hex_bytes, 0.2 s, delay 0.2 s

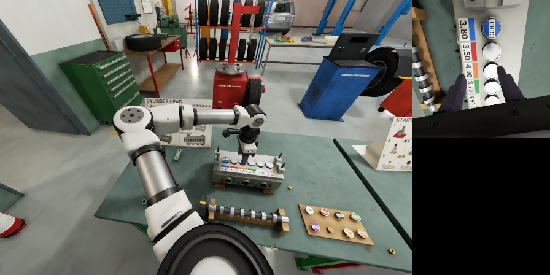R 160 495 385, 0 100 0, -3 0 100, 50. Base. Camera 1478, 0 69 72, 100 0 0

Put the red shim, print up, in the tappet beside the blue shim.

5DA6F177D7FC80A8468AA800800800
